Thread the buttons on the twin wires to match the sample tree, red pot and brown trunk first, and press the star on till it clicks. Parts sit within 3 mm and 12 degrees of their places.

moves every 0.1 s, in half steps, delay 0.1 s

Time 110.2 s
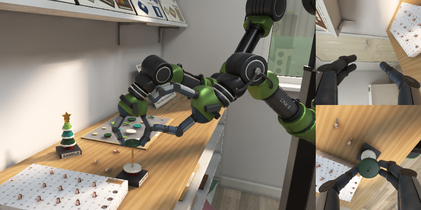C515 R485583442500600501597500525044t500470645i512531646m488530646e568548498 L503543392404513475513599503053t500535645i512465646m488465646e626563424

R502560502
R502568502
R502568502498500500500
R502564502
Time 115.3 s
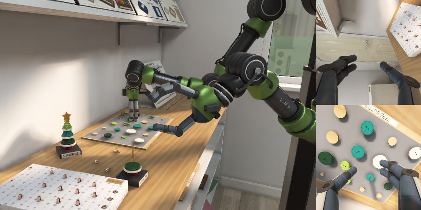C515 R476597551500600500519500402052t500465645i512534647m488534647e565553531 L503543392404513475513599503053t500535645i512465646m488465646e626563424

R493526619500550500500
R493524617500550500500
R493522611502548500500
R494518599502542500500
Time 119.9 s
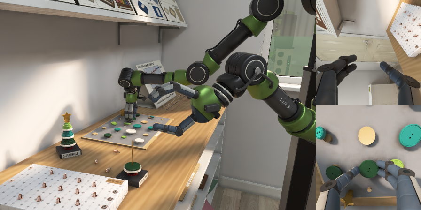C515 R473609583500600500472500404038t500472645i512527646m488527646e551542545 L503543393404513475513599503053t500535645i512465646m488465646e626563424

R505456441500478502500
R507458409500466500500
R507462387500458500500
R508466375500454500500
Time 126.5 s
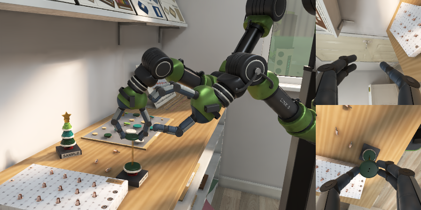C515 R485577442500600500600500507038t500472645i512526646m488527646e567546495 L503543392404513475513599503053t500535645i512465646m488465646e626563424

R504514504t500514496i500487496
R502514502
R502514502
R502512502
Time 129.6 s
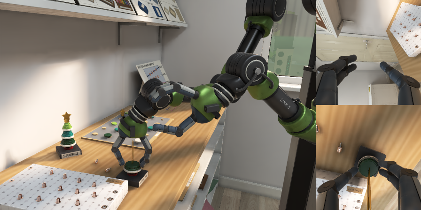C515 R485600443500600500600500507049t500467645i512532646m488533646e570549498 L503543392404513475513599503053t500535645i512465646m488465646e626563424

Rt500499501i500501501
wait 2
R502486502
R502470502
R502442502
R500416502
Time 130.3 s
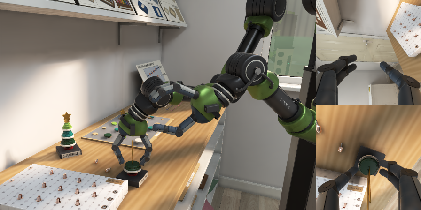C515 R485598443500600500600500507050t500466646i512533647m488533646e570549498 L503543392404513475513599503053t500535645i512465646m488465646e626563424

R500396502
R501388508500500498500
R501406536500504498500
R500432572500510498500
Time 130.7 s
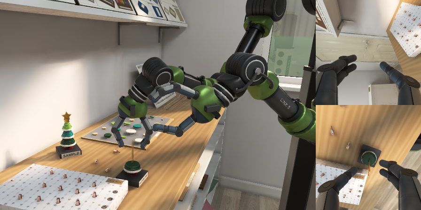C515 R485582443500600500600500507050t500466646i512533647m488533646e569548497 L503543392404513475513599503053t500535645i512465646m488465646e626563424

R496470607500514500500
R496498631500518500500
R495516641500520500500
R495524645500522500500
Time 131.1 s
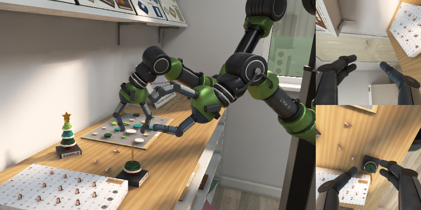C515 R484577459500600500600500499050t500466646i512533647m488533646e569550502 L503543392404513475513599503053t500535645i512465646m488465646e626563424

R495526645500522500500
R495526645502520500500t500501500i500499500m500499500
R495526645502520500500
R495526645502520500500
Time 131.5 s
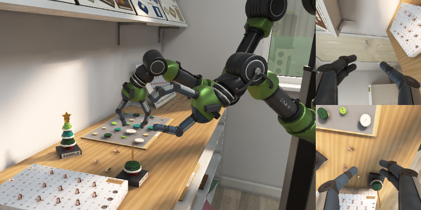C515 R483581483500600499599500488050t500466646i512533647m488533646e574555513 L503543392404513475513599503053t500535645i512465646m488465646e626563424

R495528645500522500500
R495528645500522500500
R495526645500522500500
R497526645502520500500
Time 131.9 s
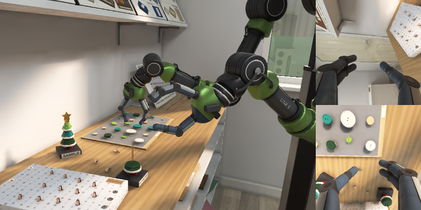C515 R481586506500600499597500476049t500467646i512532647m488532647e577558521 L503543392404513475513599503053t500535645i512465646m488465646e626563424

R495526645502520500500
R495526645502520500500t500501500i500499500
R495528645500522500500m500499500
R495526645500522500500
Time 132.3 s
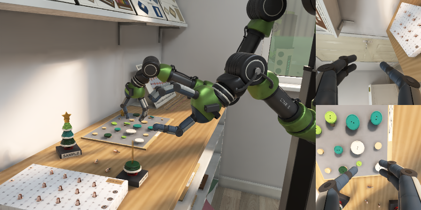C515 R480590529500600499594499465048t500467646i512532647m488532647e579559528 L503543392404513475513599503053t500535645i512465646m488465646e626563424

R495526645502522500500
R495526643502520500500m500499500
R497526643502520502500
R497526643502520502500
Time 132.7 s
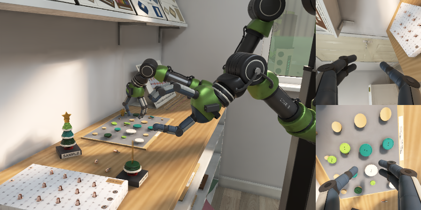C515 R479595552501600499589499454047t500467646i512531647m488531647e578559534 L503543392404513475513599503053t500535645i512465646m488465646e626563424

R495526645502522502500
R495526643502522500500t500502500i500499500
R495526645500522500500t500501500
R495524643500520500500
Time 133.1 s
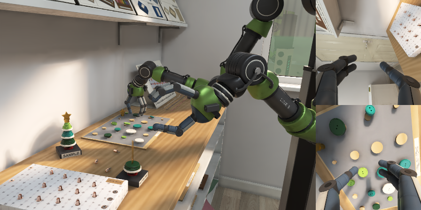C515 R478599576501600499583499444046t500468646i512531647m488531647e575557541 L503543392404513475513599503053t500535645i512465646m488465646e626563424

R496524635502520502500
R497520619502518502500
R499516592502514502500
R499510566502510500500
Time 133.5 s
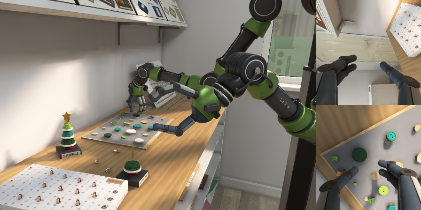C515 R477604597500600499576499435045t500468646i512531647m488531647e569553549 L503543393404513475513599503053t500535645i512465646m488465646e626563424

R501504538
hold
hold
hold
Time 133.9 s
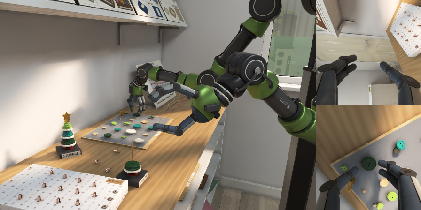C515 R477605603501600500574499433045t500468646i512531647m488531647e567551553 L503543393404513475513599503053t500535645i512465646m488465646e626563424

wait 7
R502498496
hold
hold
hold
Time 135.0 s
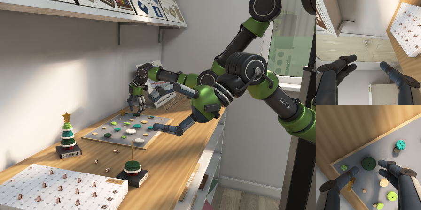C515 R477605603501600500574499433045t500468646i512531647m488531647e567551553 L503543393404513475513599503053t500535645i512465646m488465646e626563424

hold
R504502500500500502500
R508508499
R508516499
R506524500
R504526498
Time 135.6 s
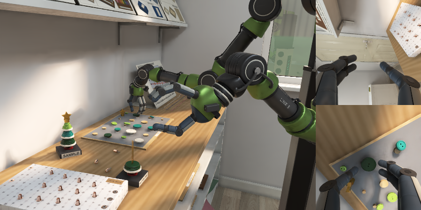C515 R477606603500600500574500433045t500468646i512531647m488531647e568551553 L503543393404513475513599503053t500535645i512465646m488465646e626563424

R502522498
R502514498
hold
hold
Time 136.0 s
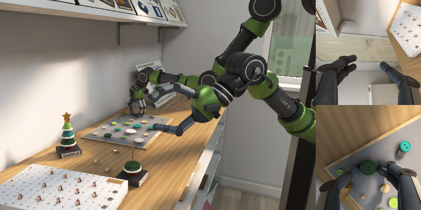C515 R477610603500600500574500433045t500468646i512531647m488531647e568551552 L503543393404513475513599503053t500535645i512465646m488465646e626563424

R502498500
Rt500506500i500494500m500495500
hold
Rt500506500i500494500m500495500
Rt500506500i500494500m500495500
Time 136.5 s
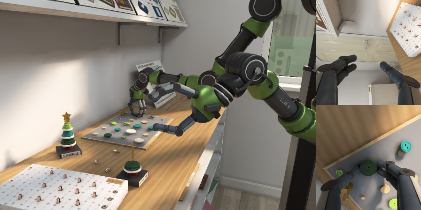C515 R477610603500600500574500433038t500472646i512527647m488528647e568551552 L503543393404513475513599503053t500535645i512465646m488465646e626563424

Rt500501499i500499499m500495500
Rm500499500
Rt500508498i500494498m500496499
Rt500515496i500489498m500492498
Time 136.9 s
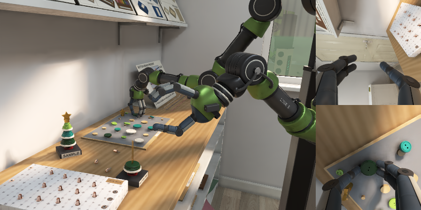C515 R477610603500600500574500433035t500473646i512526647m488525647e568551553 L503543393404513475513599503053t500535645i512465646m488465646e626563424

Rt500519494i500486496m500488496
Rt500517494i500485496
R502496498
R502486498m500488496
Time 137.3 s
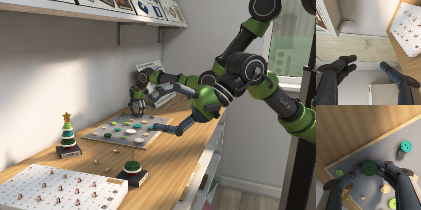C515 R477610603500600500574500433031t500477645i512525647m488524646e568551553 L503543393404513475513599503053t500535645i512465646m488465646e626563424

R502474494
R502462472500498502500
R503456442500494500500
R503458406500488500500
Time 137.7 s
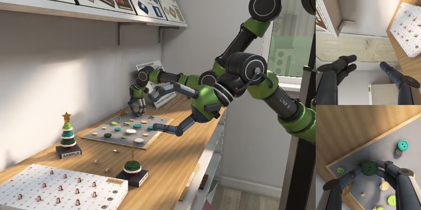C515 R477607602500600500574500433031t500477645i512526647m488524646e568552552 L503543393404513475513599503053t500535645i512465646m488465646e626563424

R503462381500486500500
R504468367500484500500
R503470361498484500500
R503472359498482500500
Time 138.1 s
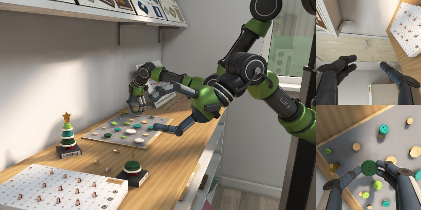C515 R478601586499600500579501438031t500477645i512526647m488524646e572555545 L503543393404513475513599503053t500535645i512465646m488465646e626563424

R503472359498482500500
R503472361500482500500
R503472361500482500500
R503472359500482498500
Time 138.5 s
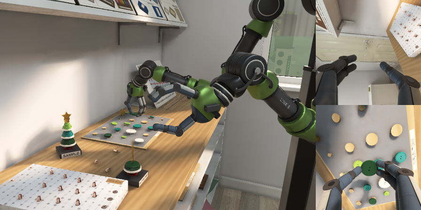C515 R478597563499600500584501446031t500477645i512525647m488524646e576558537 L503543392404513475513599503053t500535645i512465646m488465646e626563424

R503472359498484498500
R503470359498484500500
R503472361498484500500
R503472361500482500500
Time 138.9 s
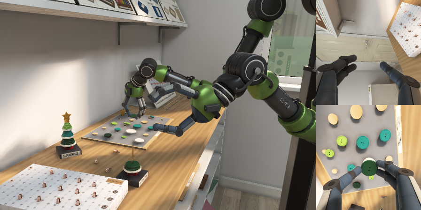C515 R478592540500600500589501454031t500477645i512525647m488524646e577559531 L503543392404513475513599503053t500535645i512465646m488465646e626563424

R503472361500482500500
R503470361500482500500
R503470359498482500500
R503472359498482500500
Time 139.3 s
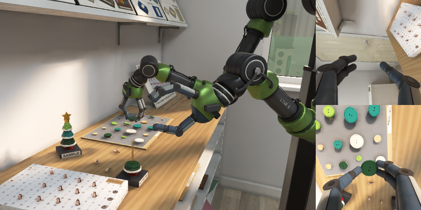C515 R478588518499600501593501463031t500477645i512525647m488524646e576558525 L503543392404513475513599503053t500535645i512465646m488465646e626563424

R503472361498482500500
R503470361498484500500
R505472361500484498500t500515495m500487496
R505470361500484500500
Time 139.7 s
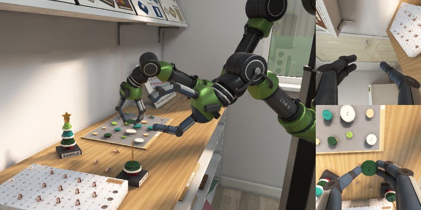C515 R478584495499600500596501473031t500477645i512526647m488524646e573556517 L503543392404513475513599503053t500535645i512465646m488465646e626563424

R503472361500482500500
R503472361498482500500
R503472361498482500500
R505472361498482500500
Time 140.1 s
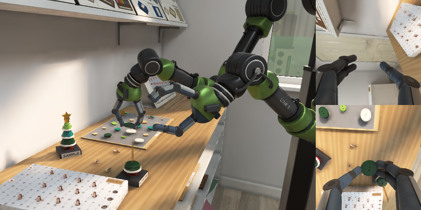C515 R479579473500600500598501482031t500477645i512525647m488524646e568551508 L503543392404513475513599503053t500535645i512465646m488465646e626563424

R505474363498482500500
R504482371498484500500
R503490383500486500500
R503498409500490500500
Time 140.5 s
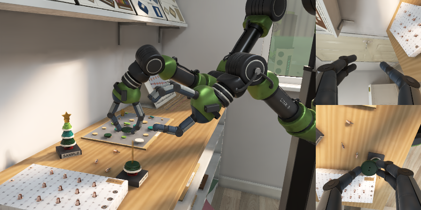C515 R479576450500600500600500492031t500477645i512525647m488524646e564545497 L503543392404513475513599503053t500535645i512465646m488465646e626563424

R503502438498492500500
R504502468
hold
hold
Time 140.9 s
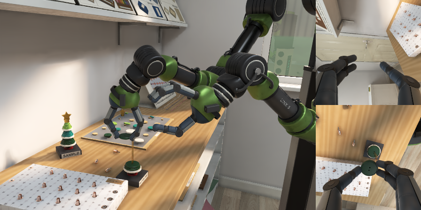C515 R479576438500600500600500497031t500477645i512525647m488524646e562540491 L503543392404513475513599503053t500535645i512465646m488465646e626563424

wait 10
R502498504
hold
hold
hold
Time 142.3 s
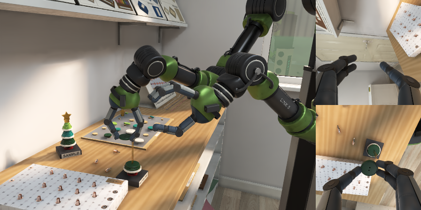C515 R479576437500600500600500497031t500477645i512525647m488524646e562540490 L503543392404513475513599503053t500535645i512465646m488465646e626563424

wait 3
R502498504
R504498506
R509498509
R511500511
R513500511502498502500
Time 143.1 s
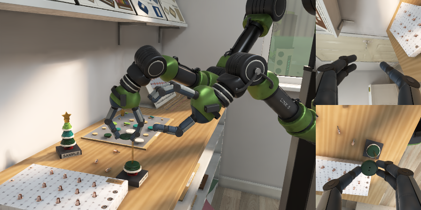C515 R480576438500600499600500497031t500477645i512525647m488524646e562541491 L503543392404513475513599503053t500535645i512465646m488465646e626563424

R515500511
R515498511t500514496i500484495
R513498511
R513498511
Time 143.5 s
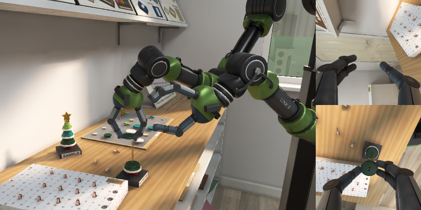C515 R482576440499600500600501498031t500476645i512525647m488524646e564543492 L503543392404513475513599503053t500535645i512465646m488465646e626563424

R513498511
R513498511
R513500511
R511502509
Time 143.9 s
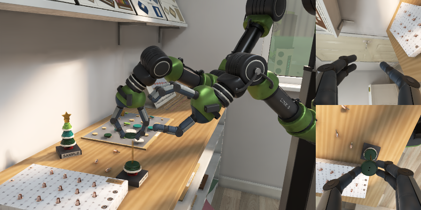C515 R483576441499600500600501498031t500476645i512525646m488524646e566544493 L503543392404513475513599503053t500535645i512465646m488465646e626563424

R509508507
R506510506
R504512504
R502514502500498500500
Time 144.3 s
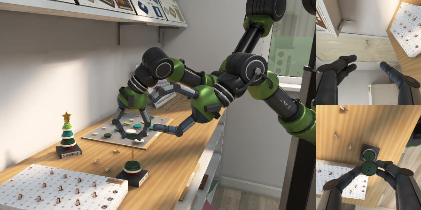C515 R485577442499600501600501498031t500476645i512525646m488524646e567545494 L503543392404513475513599503053t500535645i512465646m488465646e626563424

R502514502
R502514502
R502514502
R502514502
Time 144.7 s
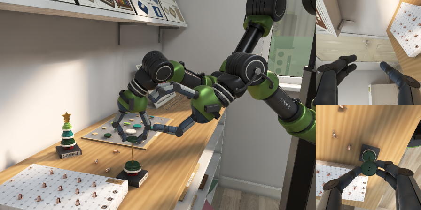C515 R485580442499600501600501499031t500476645i512525646m488524646e567546495 L503543392404513475513599503053t500535645i512465646m488465646e626563424

R500512504
R500508504
hold
hold
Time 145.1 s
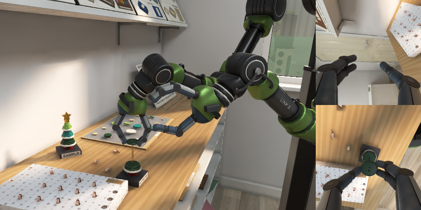C515 R485582442499600501600501499031t500476645i512525646m488524646e568546495 L503543392404513475513599503053t500535645i512465646m488465646e626563424

hold
R500508502
R502520502
R502540502
R502558504
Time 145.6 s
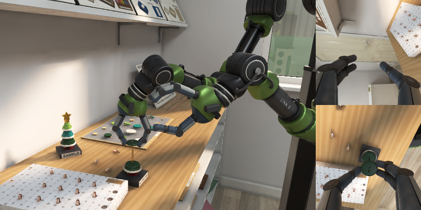C515 R485583442499600501600501499031t500476645i512525646m488524646e568546495 L503543392404513475513599503053t500535645i512465646m488465646e626563424

R502570504
R502572504
R500560502
R502544502
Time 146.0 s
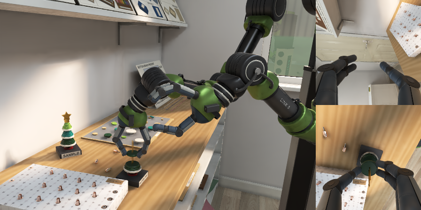C515 R485593442500600501600500499031t500476645i512525646m488524646e569547496 L503543392404513475513599503053t500535645i512465646m488465646e626563424

R502524502
Rt500511497i500489497m500490497
Rt500504499i500496499m500497499
Rt500499500i500501500m500501500
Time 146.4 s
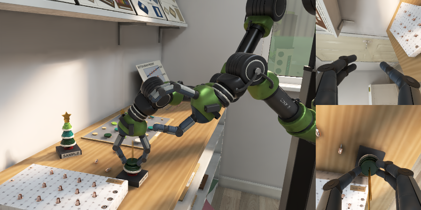C515 R485599442499600501600501499032t500476645i512525646m488524646e569548496 L503543392404513475513599503053t500535645i512465646m488465646e626563424

Rt500498500i500502500m500502500
Rt500497500i500503500m500503500
Rt500496500i500504500m500504500
Rm500504500
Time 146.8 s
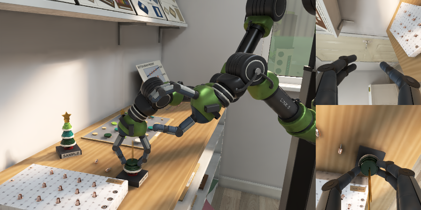C515 R485599442499600501600501499037t500473646i512527647m488526646e569548496 L503543392404513475513599503053t500535645i512465646m488465646e626563424

R502498502t500497500i500501500m500502500
hold
hold
R500486502m500500501
R500470502
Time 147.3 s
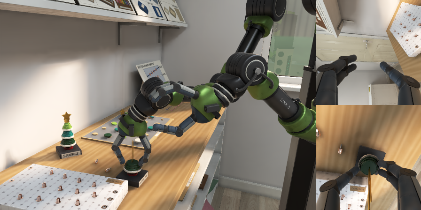C515 R485599442499600501600501499043t500469646i512530647m488529646e569548496 L503543392404513475513599503053t500535645i512465646m488465646e626563424

R500440502
R502416504498500498500
R502394504
R499390510498502498500
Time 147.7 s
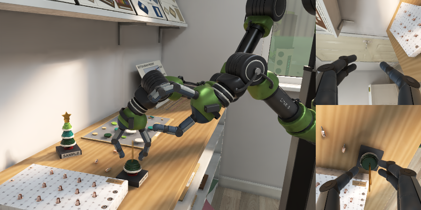C515 R485592442499600500600501499043t500469646i512530647m488530647e569547496 L503543392404513475513599503053t500535645i512465646m488465646e626563424

R487414541500506498500
R472450576500510498500
R460490607500514500500
R453520624500516500500
